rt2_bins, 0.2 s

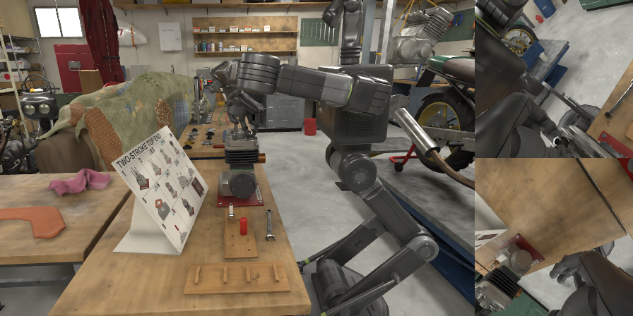R 411 -305 264, -26 97 0, 2 1 -100, 66, tips 15 6 124, 24 87 125, 6 88 126, -10 40 66, -21 39 59. L 346 67 255, 0 -2 -100, 94 -33 1, 1, tips 15 -34 124, 17 -57 126, 7 -45 63, -10 -43 56, -22 -42 51. Base. Camera 364 1035 499, 3 -94 -33, -100 -3 -2

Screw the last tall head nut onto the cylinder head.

0 128 128 128 128 128 128 79 128 128 128 128 128 128 128 128 128 128 128 128 128 128 128 128 128 128 128 129 89 255 128 128 128 128 128 128 128 128 128 128 128 128 128 128 128 128 128 128
